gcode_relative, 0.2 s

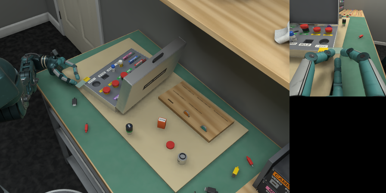R 468 171 920, -3 -97 -24, -86 15 -48, 16, tips 0 -16 153, 14 8 153, -14 8 153. Base. Camera -150 -642 1900, 55 37 -75, 58 -82 1

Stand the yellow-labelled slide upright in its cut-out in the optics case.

G91 G1 X-0.1 Y-7.2 Z-1.8 A0.0 B0.0 C0.0 S16.6
